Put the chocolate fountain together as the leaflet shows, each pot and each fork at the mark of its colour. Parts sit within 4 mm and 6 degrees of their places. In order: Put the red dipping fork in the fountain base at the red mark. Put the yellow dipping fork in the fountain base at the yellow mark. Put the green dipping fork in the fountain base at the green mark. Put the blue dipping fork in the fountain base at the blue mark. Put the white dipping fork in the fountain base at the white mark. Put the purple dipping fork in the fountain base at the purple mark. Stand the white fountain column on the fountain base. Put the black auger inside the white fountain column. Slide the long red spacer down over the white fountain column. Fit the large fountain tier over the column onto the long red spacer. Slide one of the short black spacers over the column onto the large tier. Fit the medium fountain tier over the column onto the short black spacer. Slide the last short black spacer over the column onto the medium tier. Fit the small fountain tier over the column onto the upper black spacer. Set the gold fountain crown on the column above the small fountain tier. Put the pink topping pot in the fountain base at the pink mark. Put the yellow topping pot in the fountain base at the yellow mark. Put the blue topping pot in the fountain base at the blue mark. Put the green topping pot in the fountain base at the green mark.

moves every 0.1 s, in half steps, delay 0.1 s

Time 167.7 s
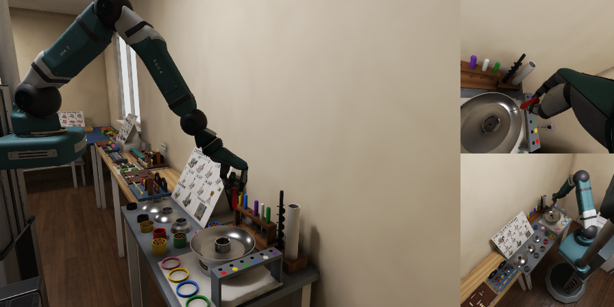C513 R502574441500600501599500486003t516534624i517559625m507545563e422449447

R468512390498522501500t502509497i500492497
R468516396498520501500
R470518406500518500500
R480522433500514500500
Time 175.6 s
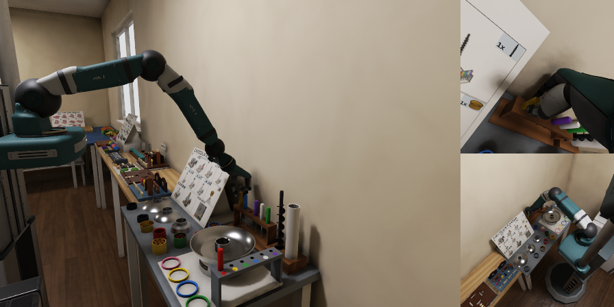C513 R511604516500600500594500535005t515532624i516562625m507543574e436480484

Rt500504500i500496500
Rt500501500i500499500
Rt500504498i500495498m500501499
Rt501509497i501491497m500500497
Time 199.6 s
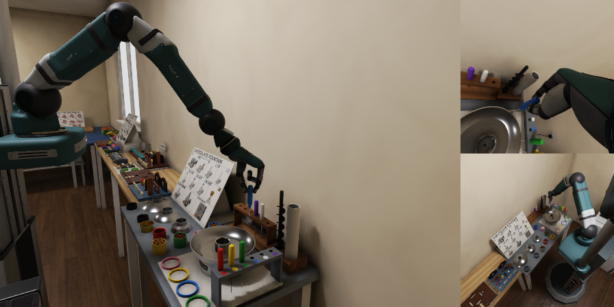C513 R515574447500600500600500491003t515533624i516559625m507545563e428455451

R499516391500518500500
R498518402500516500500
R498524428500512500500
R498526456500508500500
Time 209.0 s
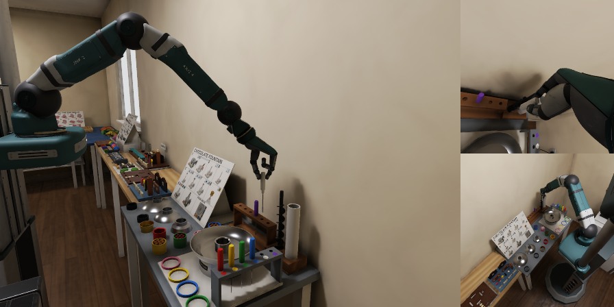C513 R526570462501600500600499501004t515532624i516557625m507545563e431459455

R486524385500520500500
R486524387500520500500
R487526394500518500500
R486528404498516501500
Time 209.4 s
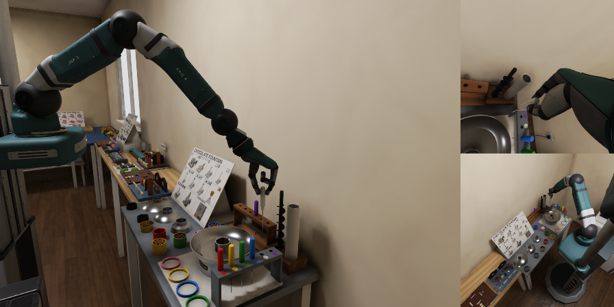C513 R524575439500600501599500487004t515532624i516557625m507545563e431461446

R490530431498510501500
R496528461500506500500
R498518484
hold
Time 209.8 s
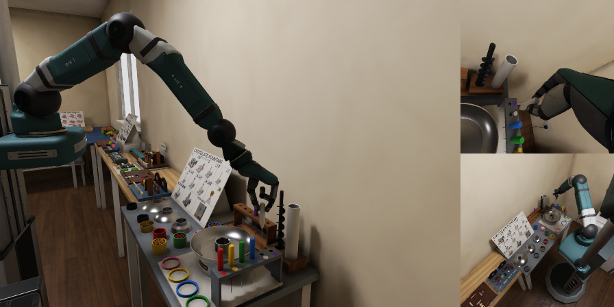C513 R522580427500600500598500480004t515532624i516557625m507545563e433465441

R499500496
hold
hold
hold
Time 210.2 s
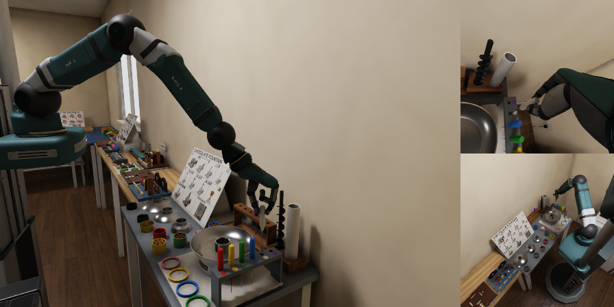C513 R522581427500600500598500480004t515532624i516557625m507545563e433465441

R498504501
R498508501
R498510501
R500508500
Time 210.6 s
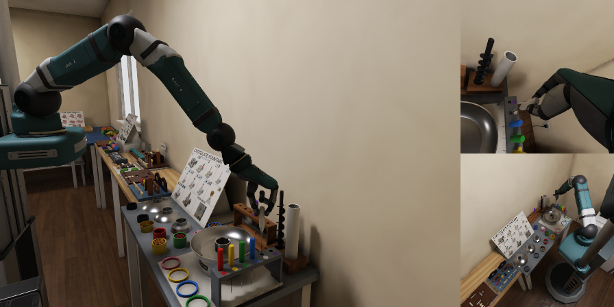C513 R522582427500600500598500480004t515532624i516557625m507545563e433465441

R500508500
R500508500
hold
hold
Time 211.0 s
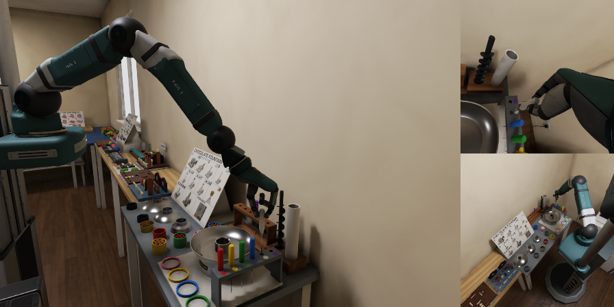C513 R522583427500600500598500480004t515532624i516557625m507545563e434467441

hold
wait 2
R500514500
R500530500
R502548499501500502500
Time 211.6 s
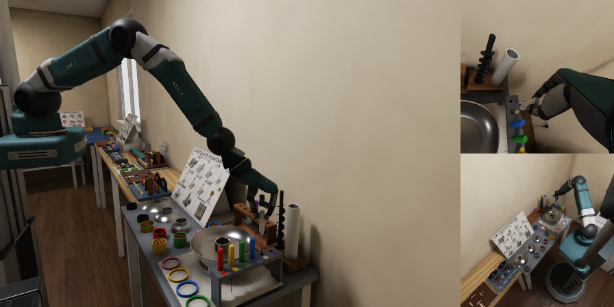C513 R522587427500600500598500480004t515532624i516557625m507545563e435469441

R504556499
R501562497
R501558497500500500500
R500548500
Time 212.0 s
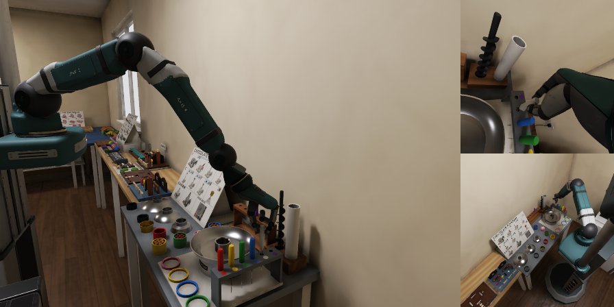C513 R522597426499600500598501480004t515532624i516557625m507545563e438476440

R502532499
R502516499500500500500
hold
hold
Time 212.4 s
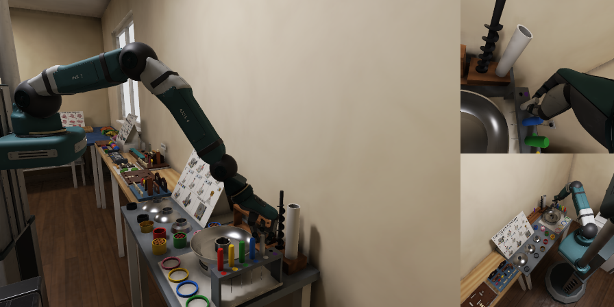C513 R523603426499600500598501480004t515532624i516557625m507545563e440482439

R498502501t500507498i501494498
Rt500502499i500498499
Rt500499500i500501500
R500502500t500497500i500503500
Rt500495500i500505500
R500498500t500491500i499511500m500499505
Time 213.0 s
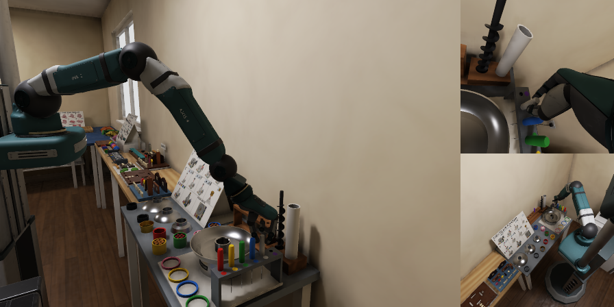C513 R523603426499600500598501480008t515530624i516560625m507545563e440482439

R500480500t500495500i499509500m500499504
R500458500m500499508
R500432500i500501500m499500506
R500418506m499500506
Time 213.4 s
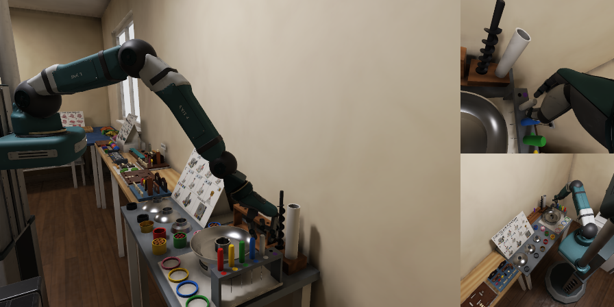C513 R523598426499600500598501480018t515524624i515569625m507544569e438476440

R502432538503498501500t500500501m500499503
R503460574506496500500m500500502
R503486597506494500500m500500502
R504502606508492499500
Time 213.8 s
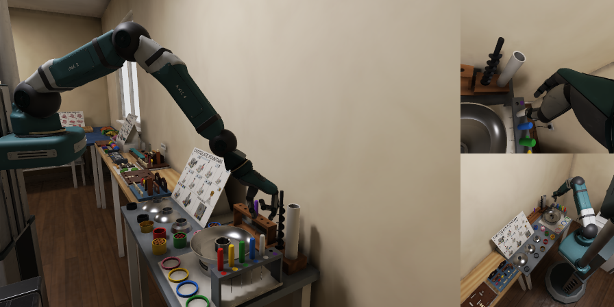C513 R523586434499600502598501481017t515524624i515569625m506543573e435469444

R503506608507492497500m500500501
R503508608507492497500
R504506610508492499500
R504508610508494499500
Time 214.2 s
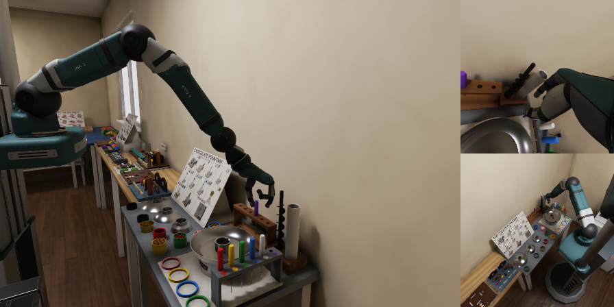C513 R523587458500600508599501488017t515524625i515569625m506543574e436469456

R504508610510494498500
R503508608508492499500
R503510602508492499500
R501514592507494497500
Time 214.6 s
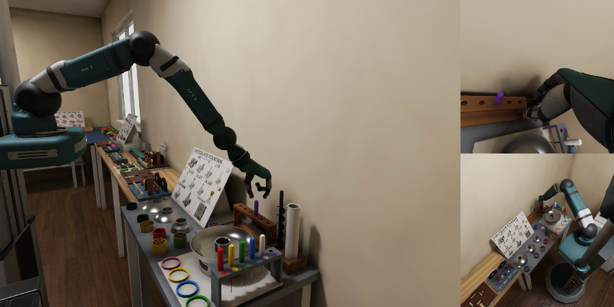C513 R524589480500599514600501493017t515524625i515569625m506543574e437472466

R501522564506496498500
R502524538
R500516517
hold
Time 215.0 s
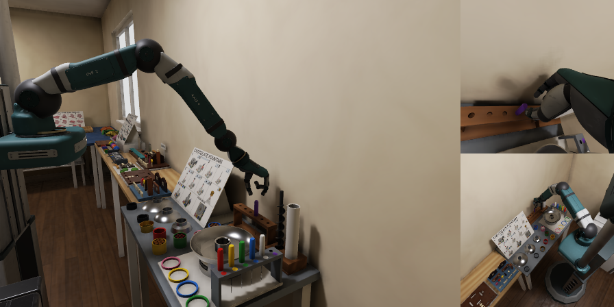C513 R525593492500599517600500496017t515524625i515569625m506543574e438476470

R498500501500500500500
hold
hold
R502526499t500506500i500496501
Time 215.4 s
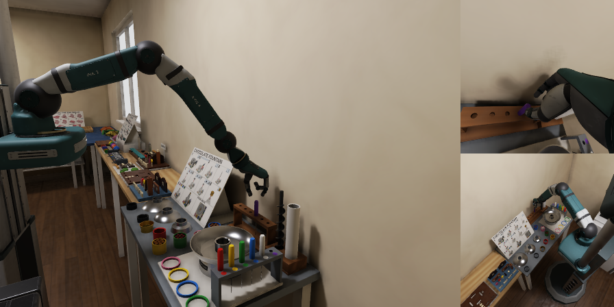C513 R524593492500599517600500496017t515524625i515569625m506543574e438476470

R502550499
R500556500t500506500i500495500
R500542500t500505500i500493500
R500522500t500505500i500493500
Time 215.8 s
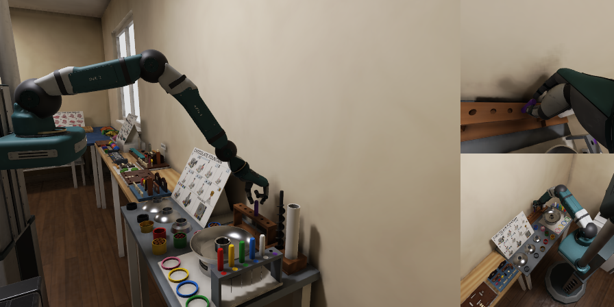C513 R525603492500599517600501496008t515531625i515564626m506543574e440483471

Rt500505500i501494500
Rt500505500i501492500
Rt500504498i501494498
Rt501508497i501491496m500500497
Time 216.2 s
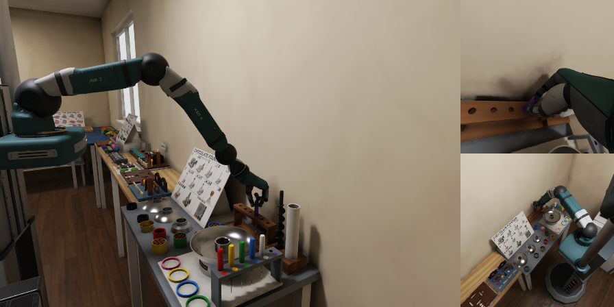C513 R525604492501599517600500496004t515533625i516559627m506543574e440484471

Rt501512496i502489495
Rm500500497
Rm500500497
Rm500500497
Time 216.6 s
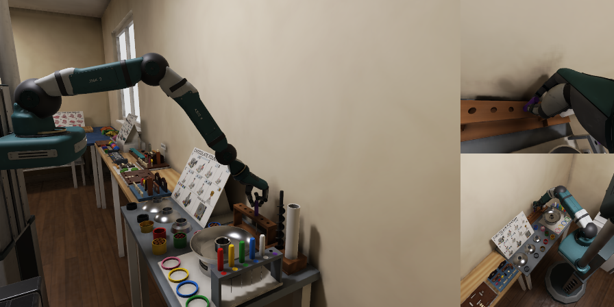C513 R525604492500599517600500496003t515533624i516558625m506544571e440484471

Rm500500497
hold
Rt502511497m500500497
R500496500
R500480500
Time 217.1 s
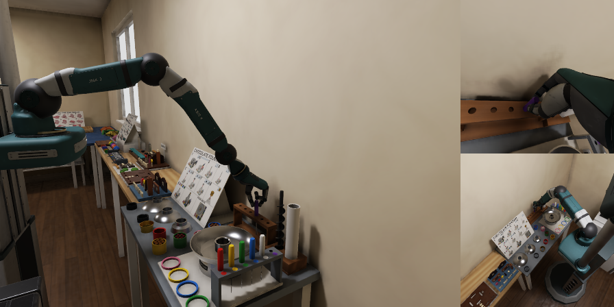C513 R525604492500599517600500496003t515533625i516558625m506544567e440484471

R500460500i501490497m500500497
R500432500
R498412501
R500400500t503511497m500501498
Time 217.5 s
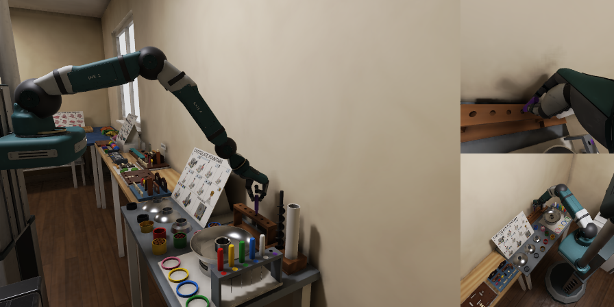C513 R525596492501598517600500496003t515533625i516559626m506544564e439478470

R499396498500500500500
R501402487500502500500
R503414469500506500500
R505452436501510502500
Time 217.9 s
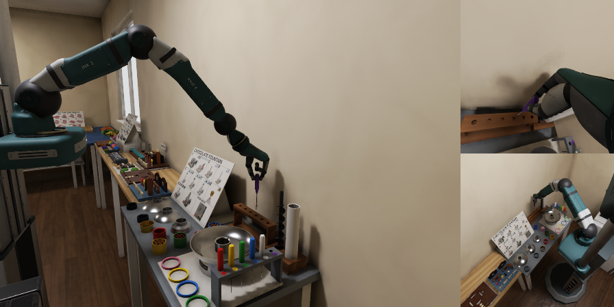C513 R525573491502598517600499495003t516533625i516559626m507545562e431461468

R505490408501516502500
R507514390500518500500
R510516387500518500500
R507518386500518500500
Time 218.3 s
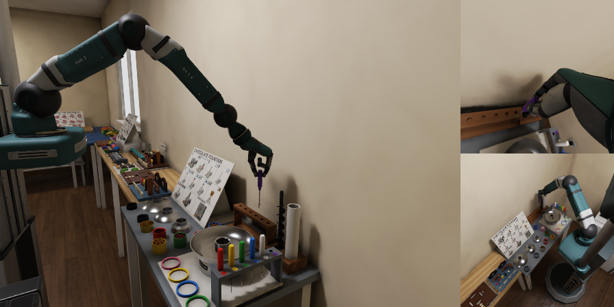C513 R526570475503598517599500485003t516533625i516559626m507545562e431459461

R507518386500520500500
R507518386500520500500
R507518386500518500500
R505520391498516501500
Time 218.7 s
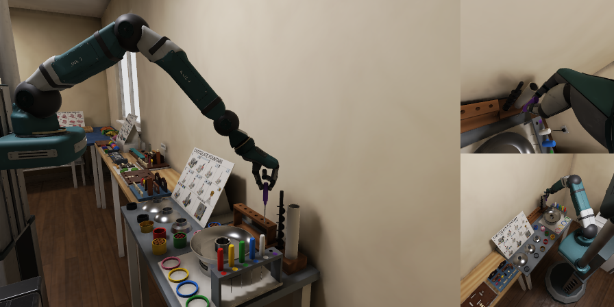C513 R528574449505598517595500470003t516533625i516559626m507545562e433463449

R505522402500516500500
R505526429500512500500
R503528458
R499518481
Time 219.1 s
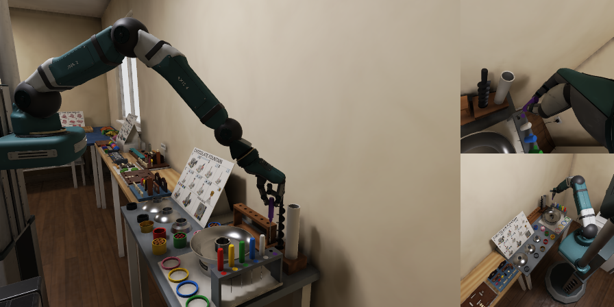C513 R529579432506598516592501461003t516533625i516559626m507545562e435468442

R500506494499500498500
hold
hold
hold
